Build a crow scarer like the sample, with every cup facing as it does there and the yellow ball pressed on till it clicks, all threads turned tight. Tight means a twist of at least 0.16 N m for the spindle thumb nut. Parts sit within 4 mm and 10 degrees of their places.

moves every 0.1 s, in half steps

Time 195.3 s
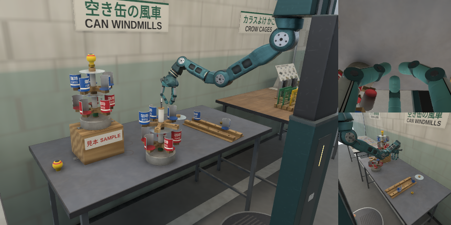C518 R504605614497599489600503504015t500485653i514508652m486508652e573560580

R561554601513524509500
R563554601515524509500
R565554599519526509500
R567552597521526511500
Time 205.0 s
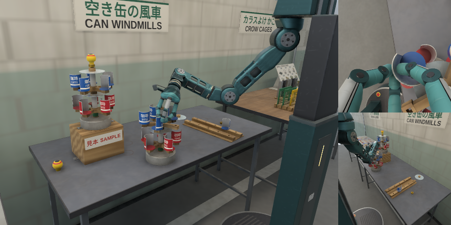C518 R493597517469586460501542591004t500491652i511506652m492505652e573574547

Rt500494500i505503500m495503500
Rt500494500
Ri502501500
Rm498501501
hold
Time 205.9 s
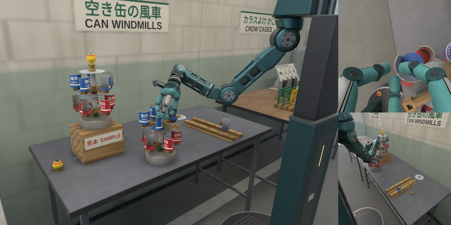C518 R493591517469586460501542591015t500484652i514508652m487508653e572573547

R515440513498498498500
R538444538496500492500
R564456565495502486500
R579482586493510480500
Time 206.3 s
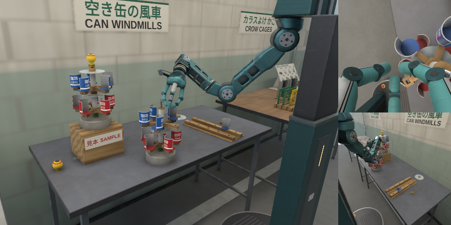C518 R503580527474587458505544590015t500484652i514508652m487508653e572572552

R583504596489518473500
R583520600488526467500
R581530600488530467500
R579538598488536467500
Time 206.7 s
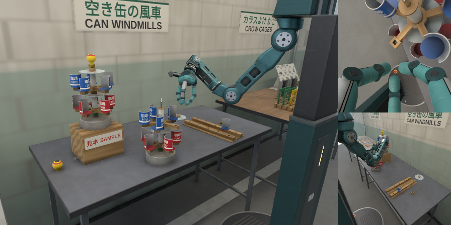C518 R520585548485588454533548582015t500484652i514508652m487508653e582577561

R577542596490538466500
R577546596492540468500
R575548596494542470500
R577550594497544474500
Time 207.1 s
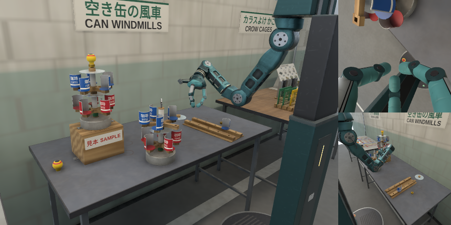C518 R537594568490588453565542564015t500484652i514508652m487508653e595582567

R577550592501544476500
R577550592503542480500
R579550592507540484500
R581552590511536487500
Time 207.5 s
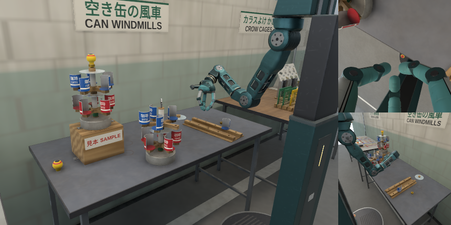C518 R553605588488590458586531541015t500484652i514508652m487508653e607586569

R581550588516532491500
R583550586520526493500
R583548584526520495500
R584548582532514496500
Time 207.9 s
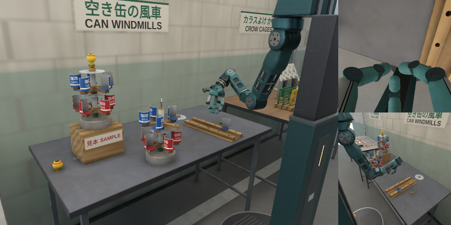C518 R571616606485595474593522528015t500484652i514508652m487508653e616588568

R587546584536508498500
R588546581538502498500
R588544579542496498500
R588542577546492496500
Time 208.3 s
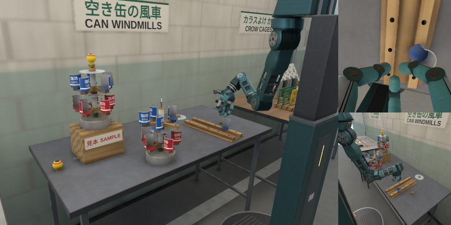C518 R590626624486599501594513532015t500484652i514508652m487508653e623589566

R584538570546488492500
R563532551536488492500
R540524532524490493500
R517514515512494495500
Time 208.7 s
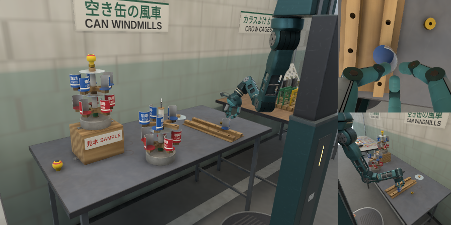C518 R602632634490597522592501540015t500484652i514508652m487508653e626590564

hold
R498500500502500500500
hold
R500502500
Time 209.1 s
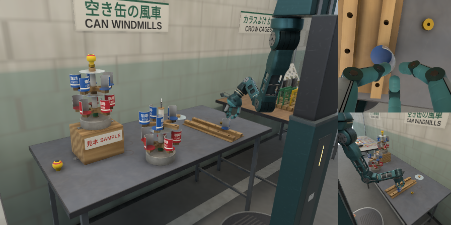C518 R602632634490597524591500540015t500484652i514508652m487508653e626590563

R500518500
R500536500500502500500
R500542500
R500536500
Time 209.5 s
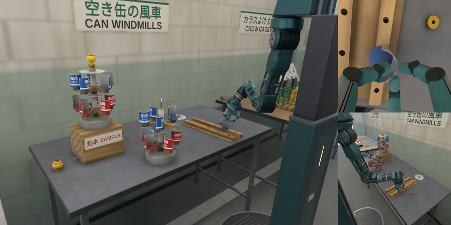C518 R602639634490597524592500540015t500484652i514508652m487508653e626590562

R500520500
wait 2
Rt500502500i498499500m503498500
Rt500505500i496498500m505497500
hold
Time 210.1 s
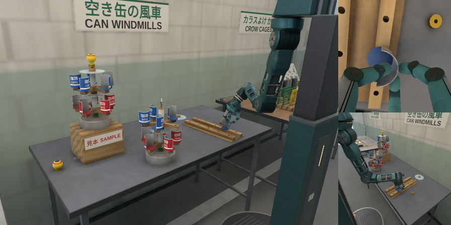C518 R602641634490597524592500540013t500485652i514508652m488507653e626590562

Rt500505500i496498500m505497499
Rt500505500i496498500m505497499
Ri496498500m503498500
Rt500499500i498499500m500500499
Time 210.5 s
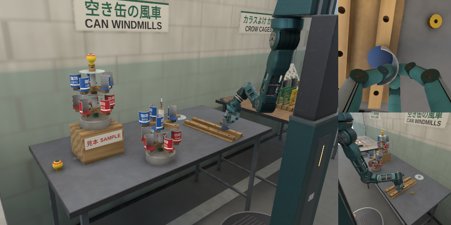C518 R602641634490597524592500540004t500490653i510506653m492505653e626590562

R500502500t500504497i495497497m506497496
R500502500t500509495i491495494m511494493
Rt500512493i488493491m514492491
Ri489494493m513492492
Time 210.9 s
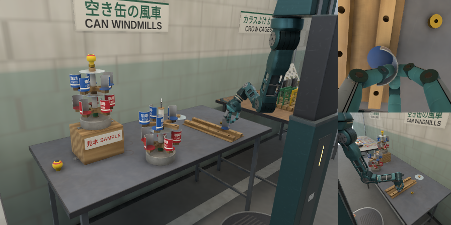C518 R602641634490597524592500540000t500491652i507504651m493504652e626590562

Rt500511494
hold
Rm512492493
hold
R500496500
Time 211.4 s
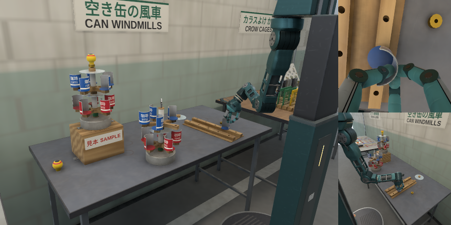C518 R602641634490597524592500540000t500491652i507504651m494504652e626590562

R500476500
R498452498i491494494m511492492
R483432487498504498500m511492492
R466424470494506496500m511492492
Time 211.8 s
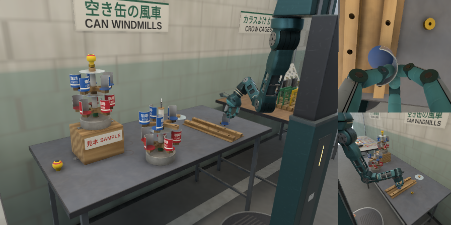C518 R601632633490597523592500539000t500491652i507504651m494504652e626590562

R443424447490510493500m511492492
R424428430488512493500i491494495m511491493
R413436416488512495500i491494495m511491493
R411446411490510497500i492494495m511491493
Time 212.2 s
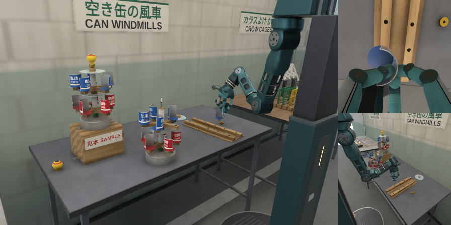C518 R584615617497599516595498531000t500491652i507504651m494504652e621591559

R411454407492506498500i492494494m511491492
R413458405492502500500i492494494m511491492
R415460402492496500500i492494494m511491492
R415462400494490502500i492494495m511491492
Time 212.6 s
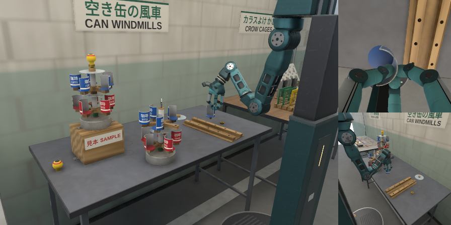C518 R566606596498599511595498531000t500491652i507504651m494504652e616591555

R417464400496484504500i492494495m510490492
R418464398496480506500i492493495m510490492
R418464396498476506500i492493495m510490492
R418466396500472506500i492493495m510490492
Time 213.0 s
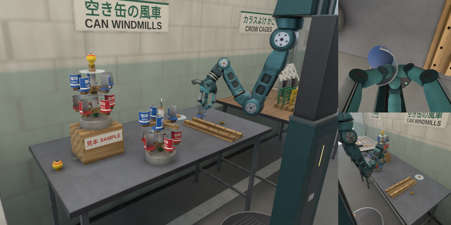C518 R549599574494599510589501545000t500491652i507504651m494504652e608590553

R418466396502470506500i492493494m510490492
R420468396504470506500t500512494i492493495m510490492
R416468396506474508500i492493495m510490492
R414470398508478508500i493493495m510490492
